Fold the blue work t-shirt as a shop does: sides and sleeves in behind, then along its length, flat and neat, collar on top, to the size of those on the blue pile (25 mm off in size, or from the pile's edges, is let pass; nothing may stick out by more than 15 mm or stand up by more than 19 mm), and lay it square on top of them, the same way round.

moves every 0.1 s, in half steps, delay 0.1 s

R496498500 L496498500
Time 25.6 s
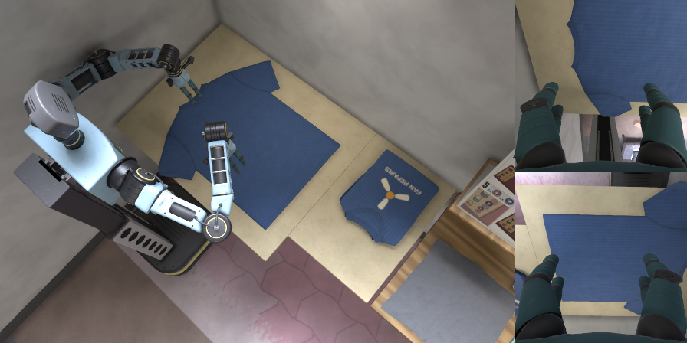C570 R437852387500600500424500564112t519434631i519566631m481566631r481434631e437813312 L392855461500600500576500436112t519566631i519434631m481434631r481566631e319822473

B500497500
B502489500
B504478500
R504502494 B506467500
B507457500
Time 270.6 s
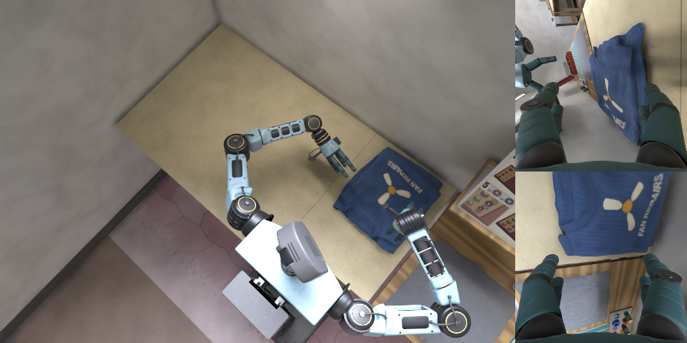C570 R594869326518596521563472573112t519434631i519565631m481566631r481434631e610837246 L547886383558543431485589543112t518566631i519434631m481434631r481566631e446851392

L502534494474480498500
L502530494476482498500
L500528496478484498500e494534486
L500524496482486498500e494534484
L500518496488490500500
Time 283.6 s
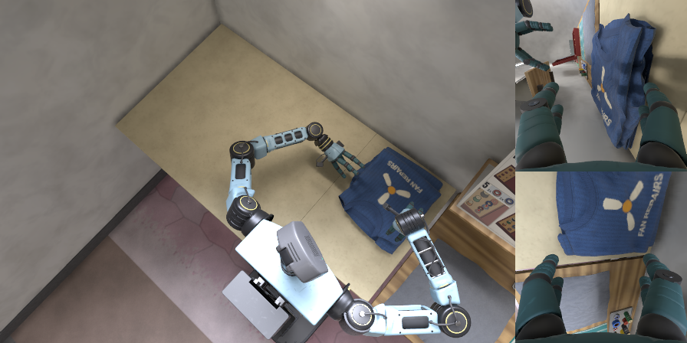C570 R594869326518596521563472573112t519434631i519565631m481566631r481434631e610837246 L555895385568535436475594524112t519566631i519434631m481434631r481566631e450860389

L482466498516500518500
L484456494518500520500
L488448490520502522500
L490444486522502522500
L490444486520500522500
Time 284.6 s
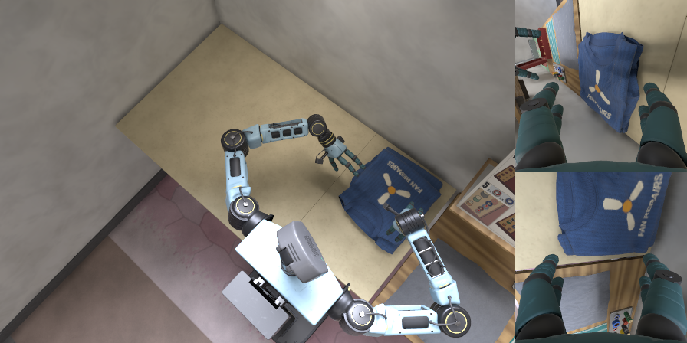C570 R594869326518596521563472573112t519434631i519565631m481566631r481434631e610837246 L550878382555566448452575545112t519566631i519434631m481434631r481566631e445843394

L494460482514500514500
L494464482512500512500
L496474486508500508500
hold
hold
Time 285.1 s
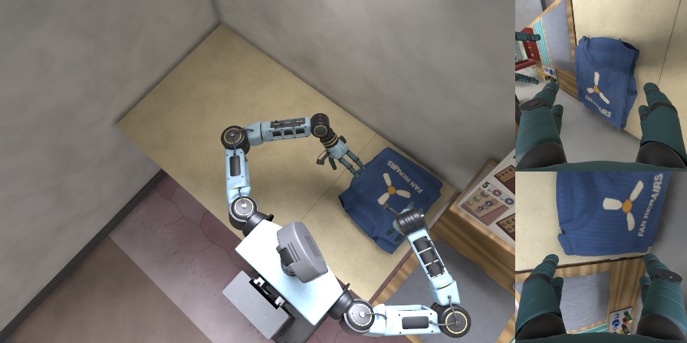C570 R594869326518596521563472573112t519434631i519565631m481566631r481434631e610837246 L549872379549574454446567551112t519566631i519434631m481434631r481566631e446839395

hold
L498498498
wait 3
B504500500
B514500500
B527500500
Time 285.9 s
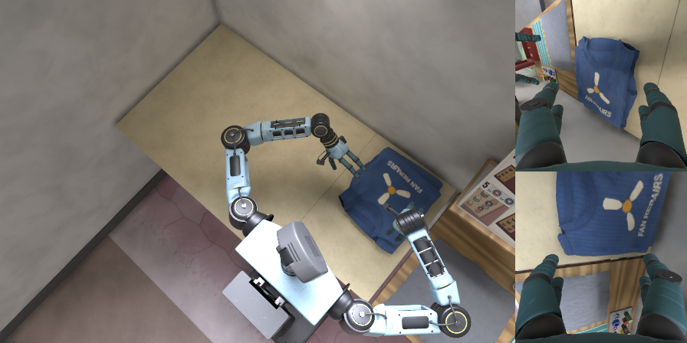C570 R594869326518596521563472573112t519434631i519565631m481566631r481434631e610837246 L549871379549574454446567551112t519566631i519434631m481434631r481566631e447838395

B537500500
R506504506 B541500500
B539500500
B530500500
B515500500
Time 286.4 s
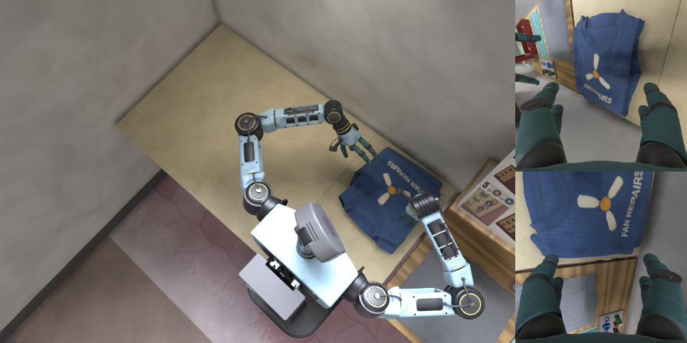C570 R608869341518596520563473573112t519434631i519565631m481566631r481434631e622837259 L563872393548574454446567551112t519566631i519434631m481434631r481566631e459838408

hold
hold
hold
hold
hold
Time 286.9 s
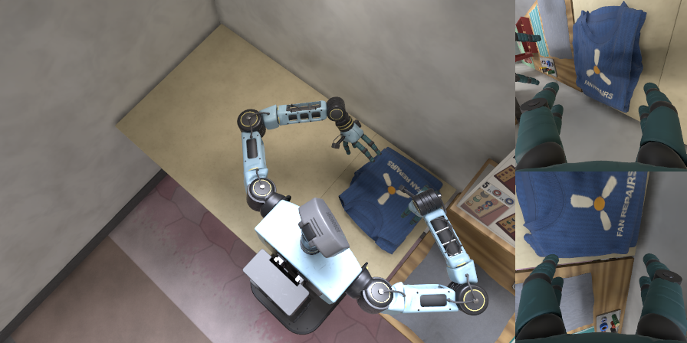C570 R609868341518596521563472573112t519434631i519565631m481566631r481434631e625837262 L563871394549574454446567551112t519566631i519434631m481434631r481566631e461838411

hold
hold
hold
hold
hold
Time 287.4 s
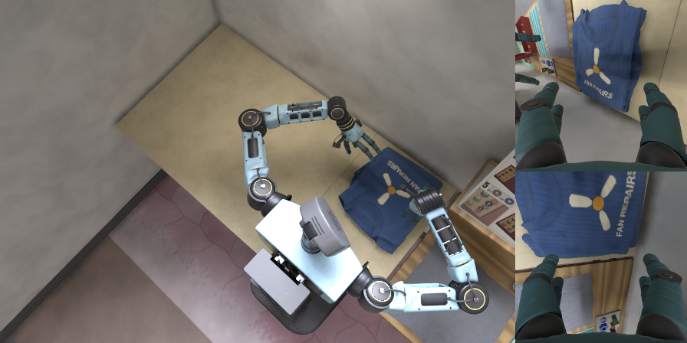C570 R609869342518596521563472573112t519434631i519565631m481566631r481434631e625837262 L564871395549574454446567551112t519566631i519434631m481434631r481566631e462838411

R498504494504496500500
R496508486508492500500
R494512480512486500500
R494516476514484500500
R494518474516482500500
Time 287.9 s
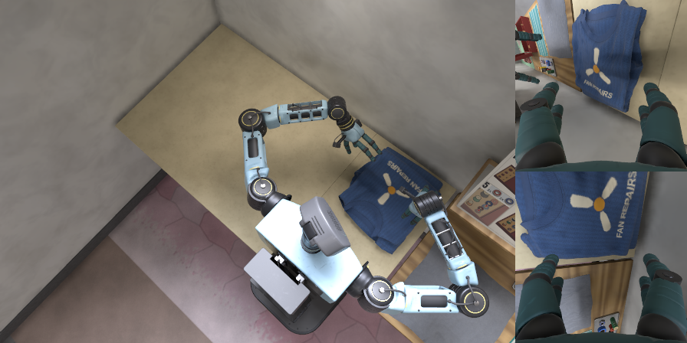C570 R609870341517595525560470574112t519434631i519565631m481566631r481434631e625838258 L564871395549574454446567551112t519566631i519434631m481434631r481566631e462838411

R494520474516480500500
R492520472518478500500
R492522472520476500500
R492522470520476500500
R494524470522476500500
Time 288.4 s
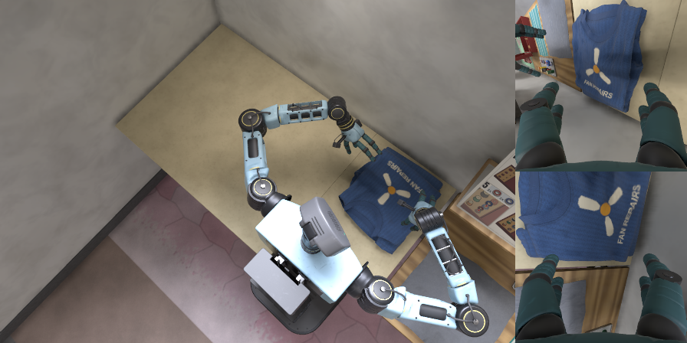C570 R608874337513592538550461577112t519434631i519565631m481566631r481434631e622838244 L564871395549574454446567551112t519566631i519434631m481434631r481566631e462838411

R496524470522474502500
R496524472524472502500
R498524472524472502500
R500524474524472500500
R502524476524470500500
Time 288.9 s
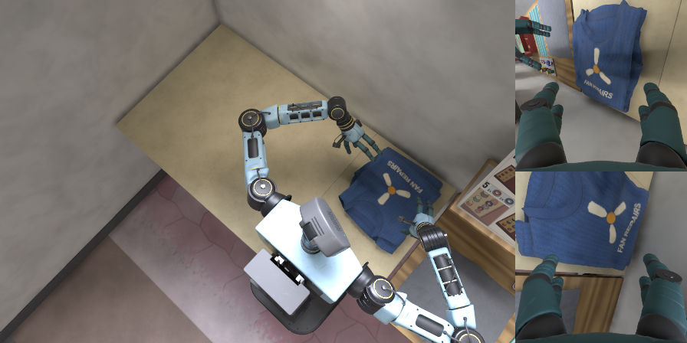C570 R607879332505585553536449578112t519434631i519566631m481566631r481434631e615834227 L564871395549574454446567551112t519566631i519434631m481434631r481566631e462838411

R504524478526470500500
R506524480526470500500
R510524482528470500500
R514524486528470500500
R518522490528470500500
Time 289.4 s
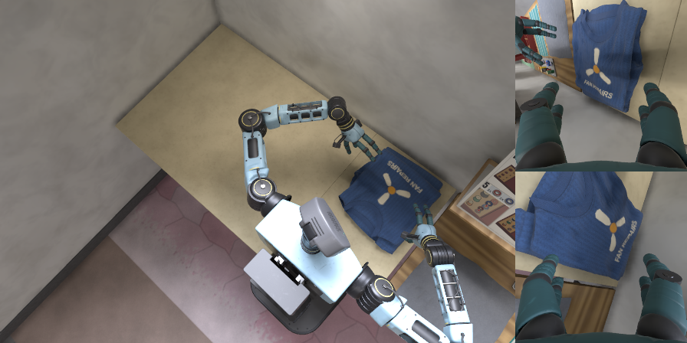C570 R607884328492575566520436574112t519434631i519566631m481566631r481434631e608828216 L564871395549574454446567551112t519566631i519434631m481434631r481566631e462838411

R520522494528470500500
R522522498526470500500
R524520502526468498500
R526518506526468498500
R528516508528470498500
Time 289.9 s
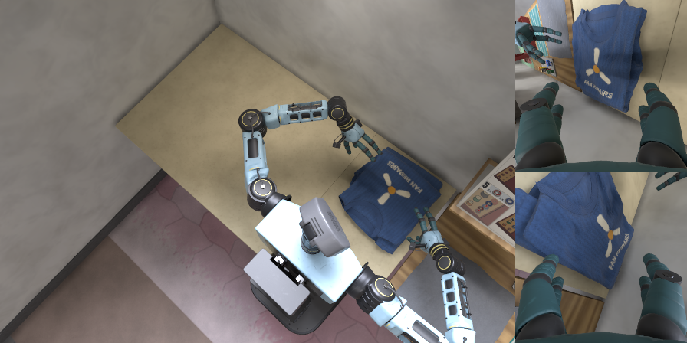C570 R611888327477562575506424565112t519434631i519566631m481566631r481434631e607828215 L564871395549574454446567551112t519566631i519434631m481434631r481566631e462838411

R530516510528470500500
R532514512528472500500
R532512514526472500500
R532510518526472500500
R532510518524474498500
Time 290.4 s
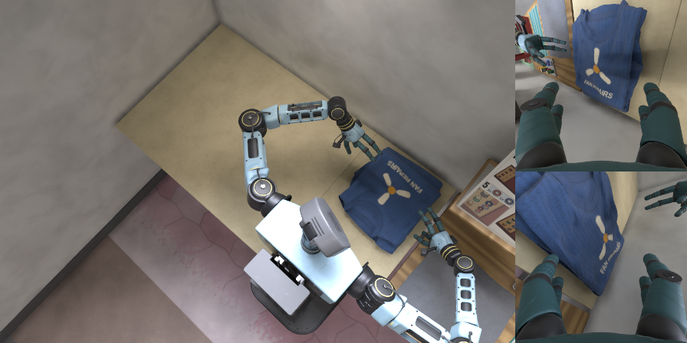C570 R617891329461548579495414550112t519434631i519566631m481566631r481434631e611834221 L564871395549574454446567551112t519566631i519434631m481434631r481566631e462838411

R532510520522476498500
R530508518522476498500
R530508518520478500500
R528506518520478500500
R528504518518480500500
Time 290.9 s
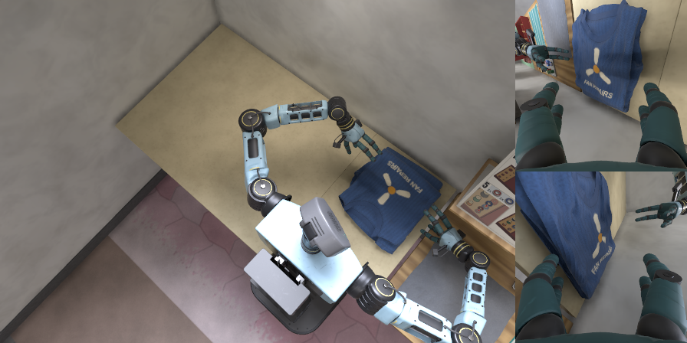C570 R623893333448536577487407534112t519434631i519566631m481566631r481434631e616841230 L564871395549574454446567551112t519566631i519434631m481434631r481566631e462838411

R526504518516482500500
R522502516514484500500
R518502514512486500500
R512500510510490500500
hold
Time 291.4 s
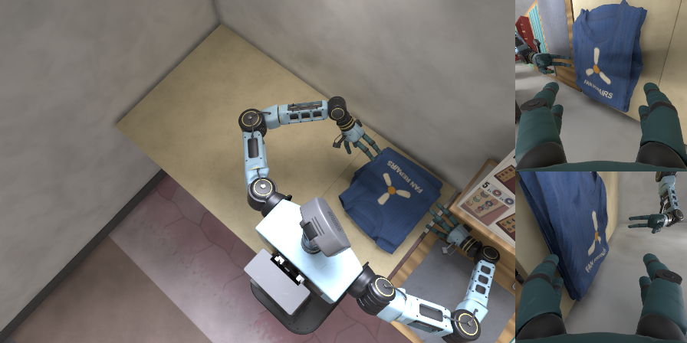C570 R628894336438527573484404522112t519434631i519566631m481566631r481434631e619848240 L564871395549574454446567551112t519566631i519434631m481434631r481566631e462838411

hold
hold
hold
hold
R504504504496500496500t500512500i500488500m500488500r500512500e498510506
R508510508492500492500e500512512
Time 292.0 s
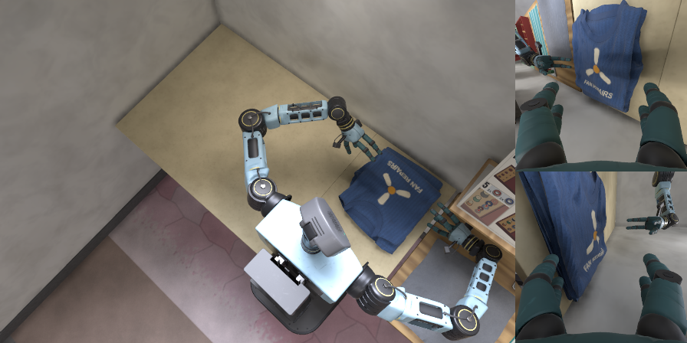C570 R629894337436525573483403519112t519434631i519565631m481566631r481434631e619849242 L564871395549574454446567551112t519566631i519434631m481434631r481566631e462838411

R512514514488500488500t500511500i500489500m500489500r500511500e502512518
R512516516486500488500t500510499i500490499m500490499r500510499e502510520
R514514516486500488500t500511500i500489500m500489500r500511500e502508522
R514516516486500488500t500511500i500489500m500489500r500511500e502508522
R512516516488500488500t500512500i500488500m500488500r500512500e502508522
